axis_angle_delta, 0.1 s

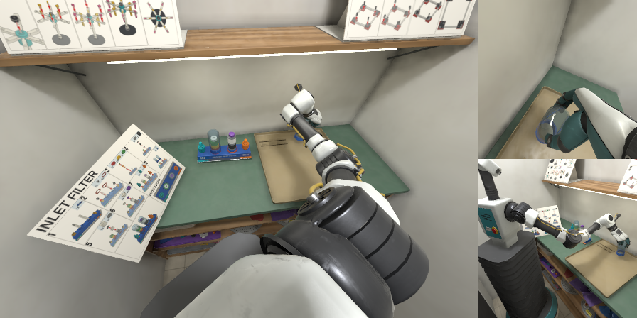R 371 -746 140, 27 -16 -95, -50 -86 0, 50, tips 15 13 124, 23 78 125, 6 79 125, -10 40 59, -21 39 54. Base. Head -38 50. Camera 58 -55 669, 49 -39 -78, -62 -79 1

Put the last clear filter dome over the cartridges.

position: 0.2 5.3 1.8; rotation: 0.01 0.00 1.00 5.5; gripper: 3.5; thumb: 0.1 1.3 -0.1; index: -0.1 -0.6 -0.1; middle: 0.0 -0.8 -0.2; ring: 0.0 0.1 -0.2; little: 0.0 0.1 -0.1
base: 0.0 0.0 0.0
